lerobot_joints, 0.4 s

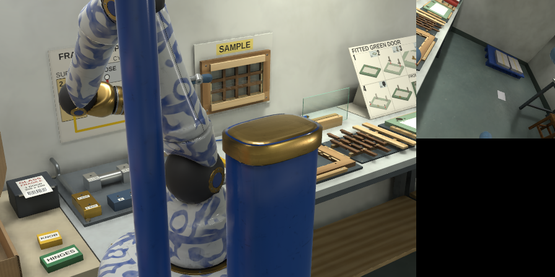R joints -110 15 -89 141 -49 90 -130, 255 -120 1195, -19 -96 -21, -98 19 0, 142, tips 0 -82 147, 71 41 147, -71 41 147. Torso joints 583. Base. Camera -718 464 1587, 78 -50 -38, -54 -84 -2
{"j1.pos": -110.0, "j2.pos": 14.8, "j3.pos": -89.5, "j4.pos": 140.9, "j5.pos": -48.7, "j6.pos": 90.1, "j7.pos": -129.8, "grip.pos": 100, "thumb_x.pos": 0.0, "thumb_y.pos": -81.8, "thumb_z.pos": 146.7, "index_x.pos": 70.7, "index_y.pos": 40.8, "index_z.pos": 146.7, "middle_x.pos": -70.7, "middle_y.pos": 40.8, "middle_z.pos": 146.7, "t1.pos": 583.1, "forward.pos": 0.0, "left.pos": 0.0, "turn_left.pos": 0.0}

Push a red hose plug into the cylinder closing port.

{"j1.pos": -110.2, "j2.pos": 14.8, "j3.pos": -89.6, "j4.pos": 140.9, "j5.pos": -48.7, "j6.pos": 90.2, "j7.pos": -129.8, "grip.pos": 100, "thumb_x.pos": 0.0, "thumb_y.pos": -81.8, "thumb_z.pos": 146.7, "index_x.pos": 70.7, "index_y.pos": 40.8, "index_z.pos": 146.8, "middle_x.pos": -70.7, "middle_y.pos": 40.8, "middle_z.pos": 146.8, "t1.pos": 583.1, "forward.pos": 1.1, "left.pos": 9.4, "turn_left.pos": 0.0}
